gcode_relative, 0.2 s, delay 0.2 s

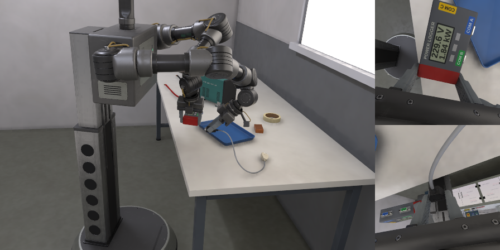R 421 -24 934, -68 2 -73, 2 -100 -5, 31. L 322 36 931, -2 32 -95, 100 -1 -2, 70. Base. Camera 522 -1374 1538, -14 90 -40, 99 17 4

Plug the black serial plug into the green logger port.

T1 G91 G1 X-2.2 Y24.4 Z2.2 A0.4 B0.7 C-0.6 S0.4
T2 G91 G1 X-0.8 Y-5.0 Z-0.7 A-0.7 B0.0 C0.5 S60.2
